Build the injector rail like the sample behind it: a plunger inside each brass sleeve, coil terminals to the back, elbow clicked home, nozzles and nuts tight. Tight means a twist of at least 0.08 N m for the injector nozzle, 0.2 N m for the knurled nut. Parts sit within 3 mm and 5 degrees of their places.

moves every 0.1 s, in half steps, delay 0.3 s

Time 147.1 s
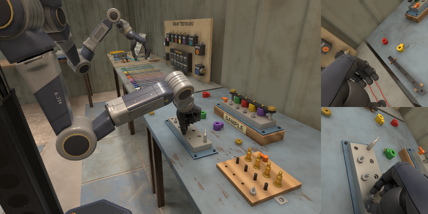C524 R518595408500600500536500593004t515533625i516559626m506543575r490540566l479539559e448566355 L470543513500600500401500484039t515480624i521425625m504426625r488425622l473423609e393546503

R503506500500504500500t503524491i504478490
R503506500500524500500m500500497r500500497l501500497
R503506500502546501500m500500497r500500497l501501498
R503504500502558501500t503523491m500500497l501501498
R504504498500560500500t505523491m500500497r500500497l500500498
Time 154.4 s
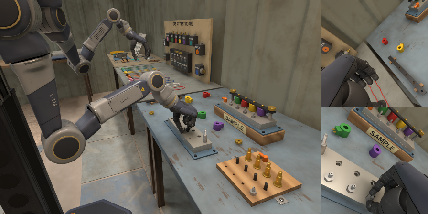C524 R518595408501600500597499524002t514534624i517557625m506545563r490542556l478541551e439567353 L470543514500600500401500484039t515480624i521425625m504426625r488425622l473423609e394546503

R502504497500528500500t508522492i503479491
hold
hold
R502506497500524503500
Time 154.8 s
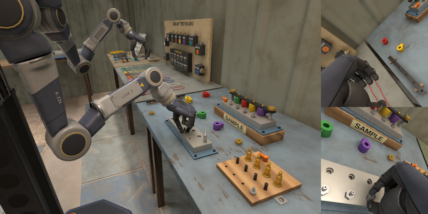C524 R518595408501600500600499493001t512534624i517557625m506545563r490543556l478541551e442567355 L470543514500600500401500484039t515480624i521425625m504426625r488425622l473423609e394546503

R502506497500544503500
R502504497499532502500t510523491
hold
hold
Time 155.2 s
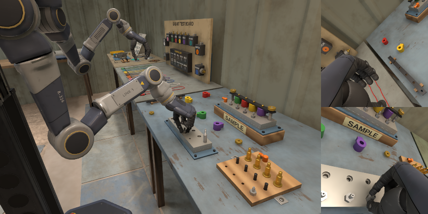C524 R518595408501600501598499480002t512534624i516556625m506545563r490543556l478541551e445566358 L470543513500600500401500484039t515480624i521425625m504426625r488425622l473423609e394546503

hold
R500506497499524502500
R500506497499544502500
R500506497499532502500t512523491
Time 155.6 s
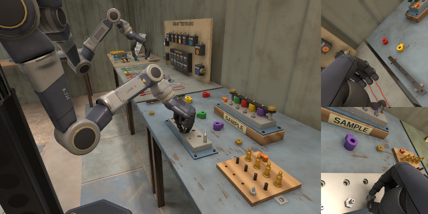C524 R518595408501600500596499471002t512534624i517556625m506545563r490543556l478541551e446566358 L470543514500600500401500484039t515480624i521425625m504426625r488425622l473423609e394546503

R500506497500512503500
hold
R501506496499502502500t515523491
hold
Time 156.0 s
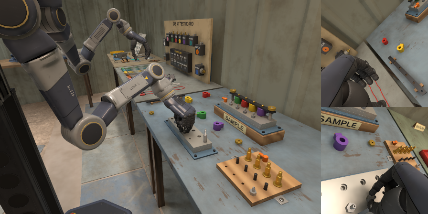C524 R518595408501600500588499452001t511534624i517557626m506545563r490543556l478541551e449565362 L470543514500600500401500484039t515480624i521425625m504426625r488425622l473423609e394546503

hold
R500506497500524503500
R500506497500544503500
R500506497499532502500
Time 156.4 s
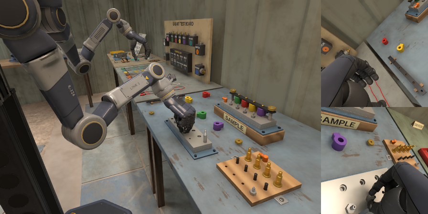C524 R518595408501600500588499452001t511534624i517556626m506545563r490543556l478541551e449565362 L470543514500600500401500484039t515480624i521425625m504426625r488425622l473423609e394546503

Rt514523491i503481492
hold
hold
Rt509517494i501484493
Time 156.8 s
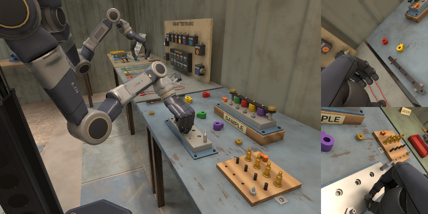C524 R517595406501600500576499435000t514535624i517556625m506545563r490543556l478541551e453563365 L470543513500600500401500484039t515480624i521425625m504426625r488425622l473423609e394546503

R508504509502496501500t503506498i500494498
R508504509502492501500t499499500i499501500
R508506509502490501500t500498500i499502500
R508506509502490501500t501497500i499503500
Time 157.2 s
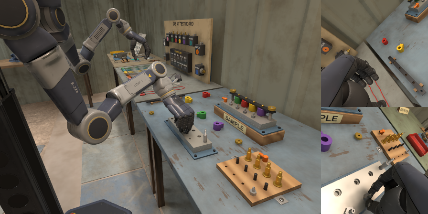C524 R517595406500600499576499435001t515534624i519556626m506545563r490543556l478541551e453563365 L470543513500600500401500484039t515480624i521425625m504426625r488425622l473423609e394546503

R507506508502490501500t503496500i500504500
Rt503495500i498507499m500499505r500499502l500500503
Ri498508499m500498507r500498506l500499503
R501504498500498500500t500498500i498508499m500498508r500499504l501498506
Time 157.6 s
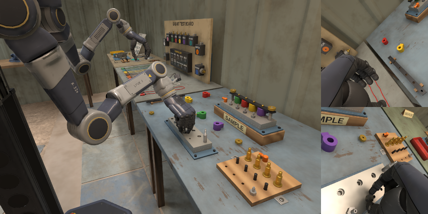C524 R518595408500600500580500440007t514530624i518560626m506545563r490543556l478541551e452564365 L470543514500600500401500484039t515480624i521425625m504426625r488425622l473423609e394546503

Ri498505500m500500505r500499503
Rt500501500i499500500m500501504r500500502l500500503
Ri500497500m500500502l500500502
Ri500497500m500500502r500500502l500500502
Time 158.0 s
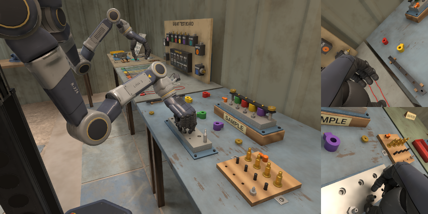C524 R518595408500600500581500441014t515527624i516569625m506543571r490541561l479539556e452564364 L470543514500600500401500484039t515480624i521425625m504426625r488425622l473423609e394546503

R503504502500490500500t500501500i500497500m500500502r500499504l501499502
R503504502500456500500t500506499i500496499m500501501r500499503
R503504500500426500500t500499500i500501500m500501501
R503504500500414500500t500505499i500495499
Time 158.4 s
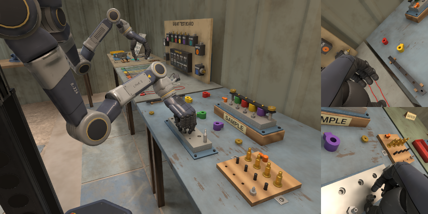C524 R518595408500600500583500444012t515528624i515566625m506543573r490541564l478539559e451564364 L470543514500600500401500484039t515480624i521425625m504426625r488425622l473423609e394546503

R503504500500424500500t500498501i500503501
R504504501500456500500t500504499i500497499
R504504501t500498501i500503501
Rt500505499i500496499
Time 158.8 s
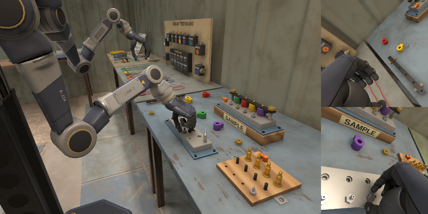C524 R518595408500600500600500497008t515531624i515564624m506544574r490540566l479539560e442567355 L470543513500600500401500484039t515480624i521425625m504426625r488425622l473423609e394546503

R503504500t501512497i502488497m500500497r500501498l500500498
Rr500500497l501500497
Rt502518494i503485495m500500497r500500497
Rt502518493i502486494m500500497r500500497l501501497
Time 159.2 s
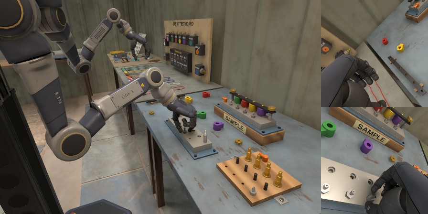C524 R518595408500600500600500503005t515533624i516561624m506544574r490540565l479539559e441567355 L470543514500600500401500484039t515480624i521425625m504426625r488425622l473423609e394546503

Rm500500497r500500497
R504504501500508500500t502519493i502485494m500500497l500500498
R504506501500530500500m500500497r500500497l500500498
R504506498500550500500m500500497l500500498
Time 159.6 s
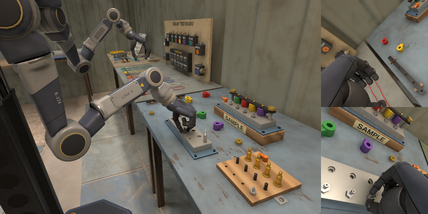C524 R518595408500600500600500503001t516535623i517558623m507544569r490540561l479540556e441567355 L470543513500600500401500484039t515480624i521425625m504426625r488425622l473423609e394546503

R502506497500558500500m500500497r500501497l500501498
R502506497500560500500t504518493i501487495m500500497l500501498
R502508497499562502500t504513496i499492498m500501498
R502508497499554502500t506507499i498498500r500502500l500501500
